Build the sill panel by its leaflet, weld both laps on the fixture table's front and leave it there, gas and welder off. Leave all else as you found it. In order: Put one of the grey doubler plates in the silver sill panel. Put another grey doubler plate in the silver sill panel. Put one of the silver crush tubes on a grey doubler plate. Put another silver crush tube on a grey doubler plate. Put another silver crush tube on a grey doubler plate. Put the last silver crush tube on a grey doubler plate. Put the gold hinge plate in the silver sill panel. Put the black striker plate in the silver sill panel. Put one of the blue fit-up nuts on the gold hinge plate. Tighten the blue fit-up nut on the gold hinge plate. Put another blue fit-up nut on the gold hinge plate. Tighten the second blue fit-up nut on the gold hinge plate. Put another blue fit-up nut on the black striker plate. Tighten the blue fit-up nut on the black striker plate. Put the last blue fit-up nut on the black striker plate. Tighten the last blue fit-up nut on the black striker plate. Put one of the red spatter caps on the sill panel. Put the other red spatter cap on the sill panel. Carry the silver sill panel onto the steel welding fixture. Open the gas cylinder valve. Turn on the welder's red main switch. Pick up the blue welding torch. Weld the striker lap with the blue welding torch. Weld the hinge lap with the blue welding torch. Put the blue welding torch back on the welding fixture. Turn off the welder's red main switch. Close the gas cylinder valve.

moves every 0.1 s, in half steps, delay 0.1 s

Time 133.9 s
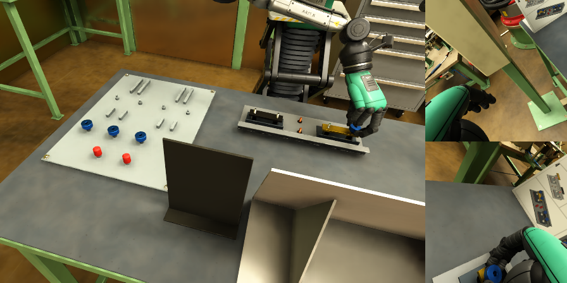C544 R594605377501600500529500404018t516530624i523562625m506564624r490542557l479541552e509541437 L701559407499600501510499599096t515512623i521394624m504394625r487393622l472396602e701569489

R499498497499608502500
R498498499501610503500
R498498499501610503500e605516492
R500498500501596503500
R499498502501572503500
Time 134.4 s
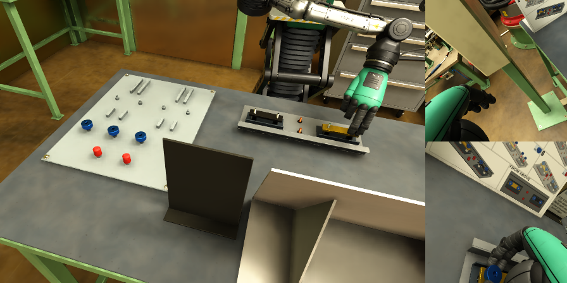C544 R594605376501600499441500419018t515530624i523562625m506564624r490542556l478542551e529547435 L701559407499600501510499599096t515512623i521394624m504394625r487393622l472396602e701568490

R498498504502544501500t503513496r500501499
R497498503502520501500
R499498502502506501500
R499498502
hold
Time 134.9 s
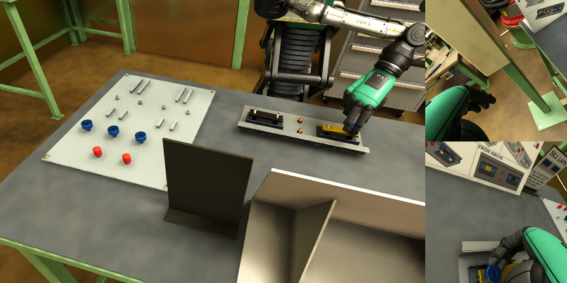C544 R594605377500600500422500438018t517530624i523562625m506564624r490543556l478542551e540548435 L701559407499600501510499599096t515512623i521394624m504394625r487393622l472396602e701568489

hold
hold
R499496502
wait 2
R499496502500480500500t501509498i499495499m500496499
R499496502500456500500t500503500i500498500m500499500
R497496501500428500500t500499500i500501500m500501500e426486495
R498498499500408500500t499499500
